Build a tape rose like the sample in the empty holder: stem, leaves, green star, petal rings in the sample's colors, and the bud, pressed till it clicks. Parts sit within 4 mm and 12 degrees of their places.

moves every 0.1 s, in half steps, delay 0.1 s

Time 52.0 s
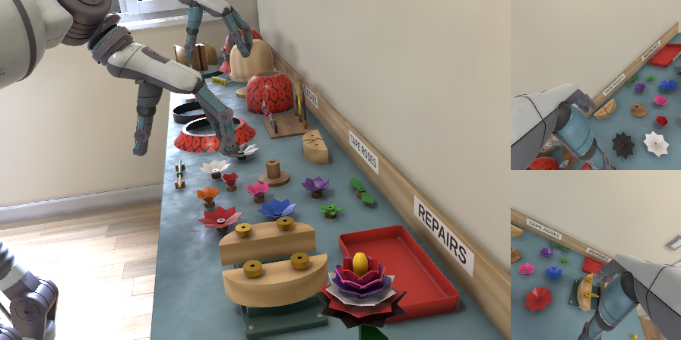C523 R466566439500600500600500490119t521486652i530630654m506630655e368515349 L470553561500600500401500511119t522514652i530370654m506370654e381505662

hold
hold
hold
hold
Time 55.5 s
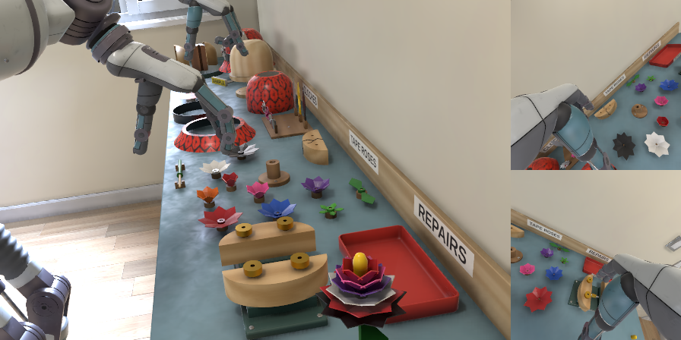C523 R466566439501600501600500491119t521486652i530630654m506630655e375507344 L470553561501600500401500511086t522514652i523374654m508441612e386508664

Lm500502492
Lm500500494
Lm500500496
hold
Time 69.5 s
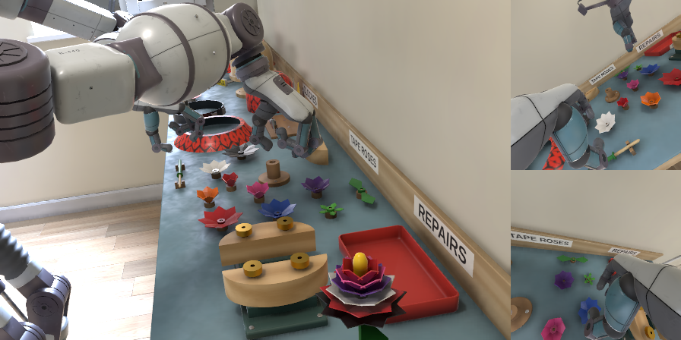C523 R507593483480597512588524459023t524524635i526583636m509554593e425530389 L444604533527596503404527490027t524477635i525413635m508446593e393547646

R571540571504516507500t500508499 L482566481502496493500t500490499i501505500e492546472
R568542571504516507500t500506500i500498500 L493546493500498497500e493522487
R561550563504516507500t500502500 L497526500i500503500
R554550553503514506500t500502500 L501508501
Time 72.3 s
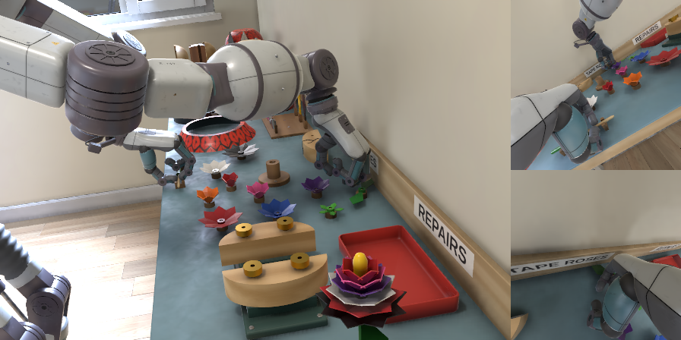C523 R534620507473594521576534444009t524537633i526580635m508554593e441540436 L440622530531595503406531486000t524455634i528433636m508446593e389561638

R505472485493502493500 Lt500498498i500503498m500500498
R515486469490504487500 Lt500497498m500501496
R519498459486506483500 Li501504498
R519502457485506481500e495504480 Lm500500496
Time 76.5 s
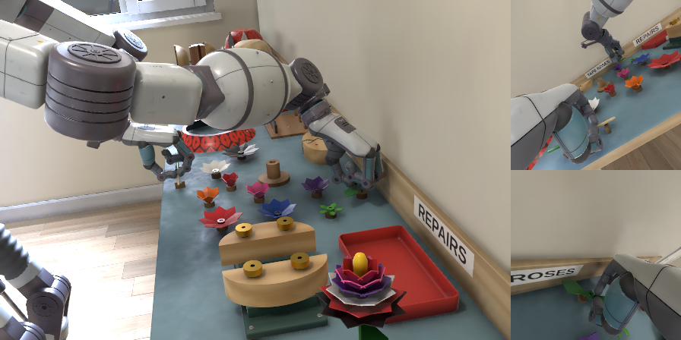C523 R541617487501600500580500440000t524544633i527569635m509554588e439538423 L440619530531595503406531486000t525453633i528434635m509445581e390560639

R438452476501466501500 L500480497
R430454473501464501500
R428454472501464501500 L500498500
R426456472500464503500 L501500501
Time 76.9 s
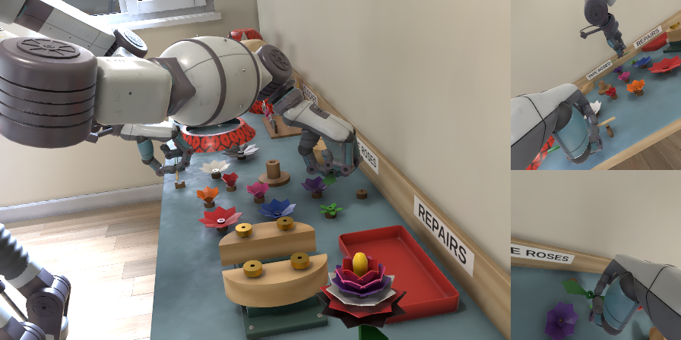C523 R527606482502600500593499462000t524544633i527568635m509554588e433532403 L440616529531595503406531487000t525453633i528434635m509445581e390559639

R427456473500464503500
R427456473500464503500
R428454472503464503500
R428454472503464503500
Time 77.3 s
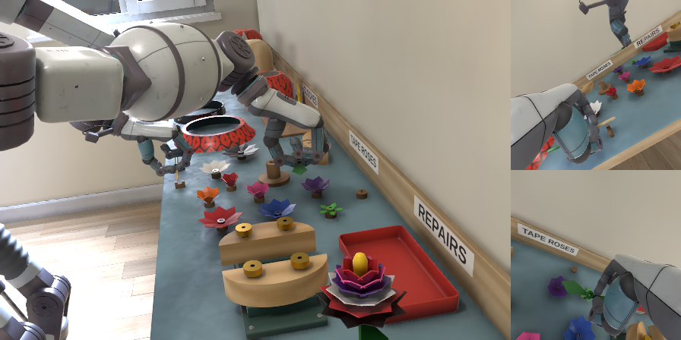C523 R511596477502600500599498488000t524544633i527568635m509554588e423526384 L440616529531595503406531486000t525453633i528434635m509445581e390559639

R428454472500464503500
R428452475500464503500
R431452475503464503500
R433452473503466503500
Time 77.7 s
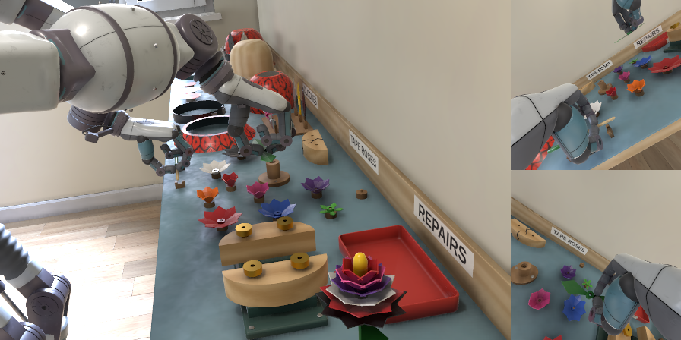C523 R496586471501600500599499515000t524544633i527568635m509554588e411518368 L440616529531595503406531486000t525453633i528434635m509445581e390559639

R437456475501468501500
R449464482501474501500
R466476488500482503500
R483488494500490503500
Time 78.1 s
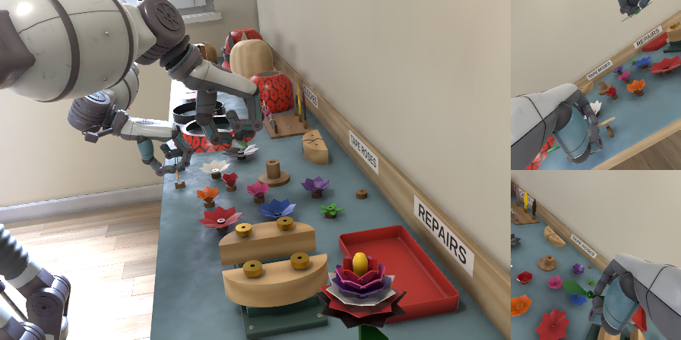C523 R484577466502600500593498536000t524544633i527568635m509554588e399511357 L440616529531595503406531487000t525453633i528434635m509445581e390559639

hold
hold
hold
L500486500
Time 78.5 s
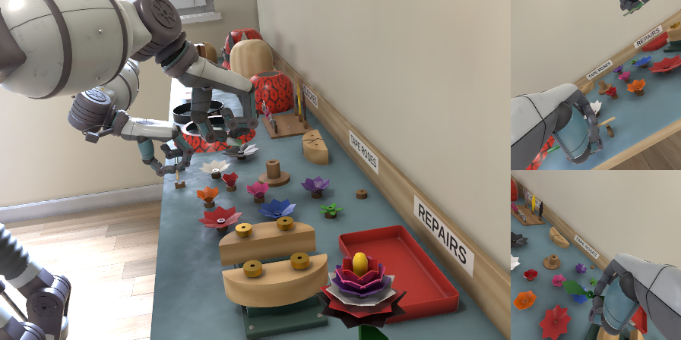C523 R483576466501600500592499539000t524544633i527568635m509554588e397510356 L440616529531595503406531486000t525453633i528434635m509445581e390559639

L503474500496500499500
L514470500486498497500e497482517
L523474500476498495500e488478525
L534476501470498492500
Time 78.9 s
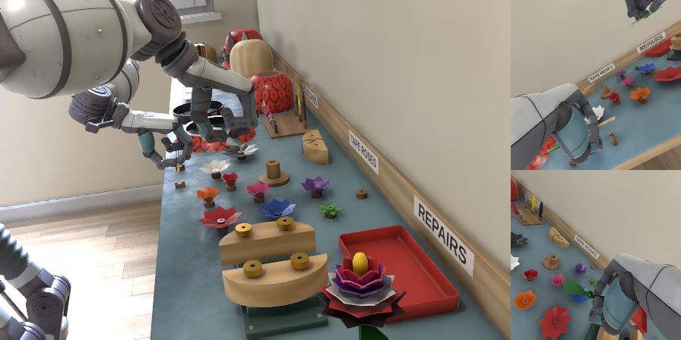C523 R482576465501600500592499538000t524544633i527568635m509554588e398510356 L442611529532595497407531483000t525453633i528434635m509445581e390557641

L542478501466498491500
L545478501463498491500
L544476499463498491500e474484528
L542476501463496491500e477484525
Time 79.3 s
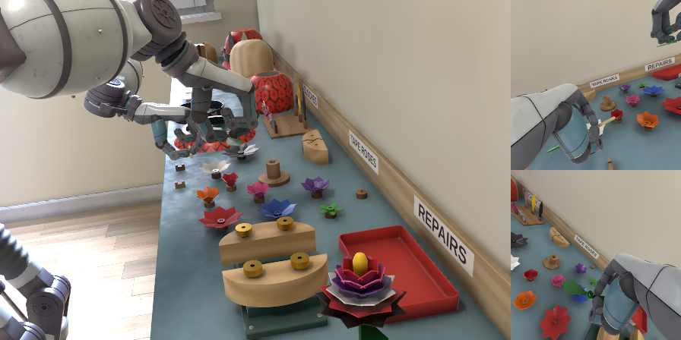C523 R482576466501600500592499538000t524544633i527568635m509554588e398510356 L452605528538589474409531474000t525453633i528434635m509445581e385554647

L544476502463496491500e476490521
L542474501462498489500e476496518
L541476499462498489500e477500514
L542474501463496491500
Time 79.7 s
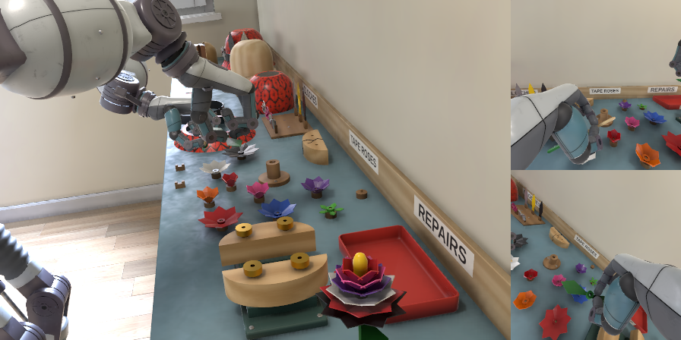C523 R482577466501600500592499538000t524544633i527568635m509554588e398510356 L461599527544576452411528463000t525453633i528434635m509445581e380551652

L541470499463496491500
L537474498465498489500
L540472498465498489500e486514500
L540472498463496491500e490516496
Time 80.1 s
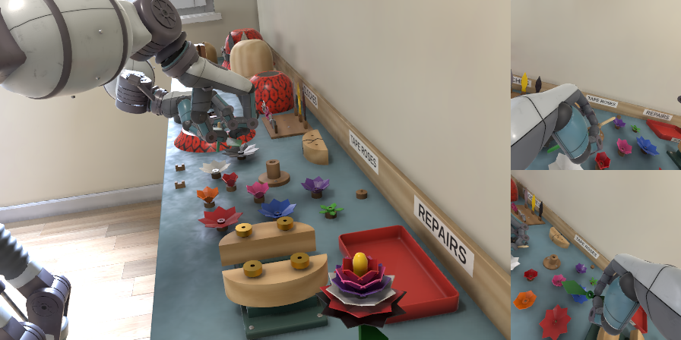C523 R482576466501600500592499538000t524544633i527568635m509554588e398510356 L470592526549558435414523455000t525453633i528434635m509445581e376553653

L538472496463496491500e486526488
L538474496463496491500e472548480
L540474495465496489500e461570468
L540476495465496489500e453584457
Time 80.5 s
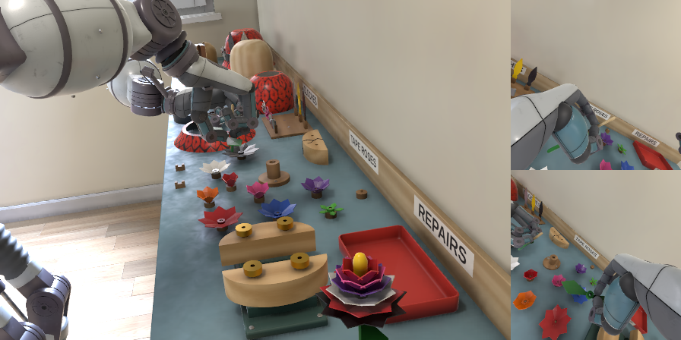C523 R483576466501600500592499538000t524544633i527568635m509554588e398510356 L479585524554535424416514447000t525453633i528434635m509445581e373559651

L541476494462496489500e450592442
L544480491462496489500e450600426
L547488491463496491500e449608404
L548498490465496489500e448610386
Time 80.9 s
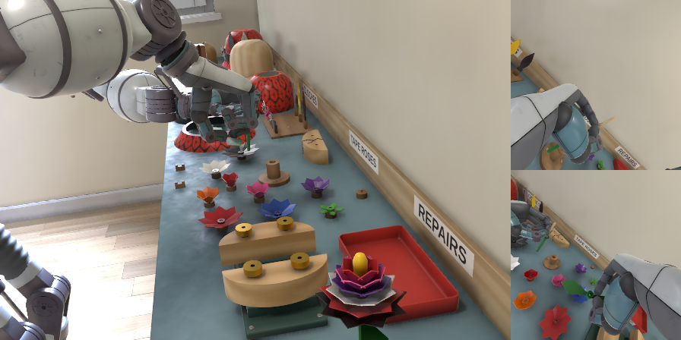C523 R482576466501600500592499538000t524544633i527568635m509554588e397510356 L489579523557510418418505443000t525453633i528434635m509445581e363577639

L545506490466496491500e450604370
L537508492473496492500e458584379
L526506495480496494500e469560405
L511502497489496497500e483532445
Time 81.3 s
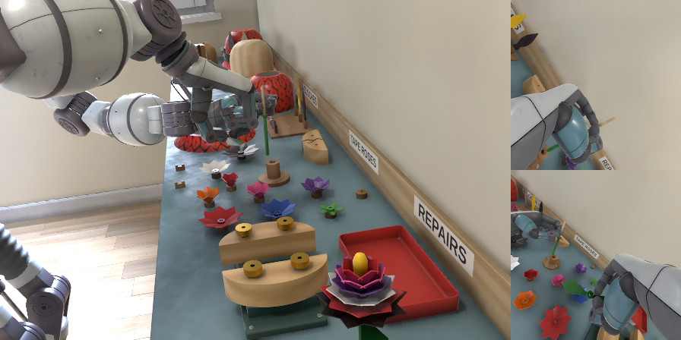C523 R483576465501600500592499538000t524544633i527568635m509554588e398510356 L498579522558489419419497442000t525453633i528434635m509445581e354597615

Le492512477
hold
L501502499
L501502499
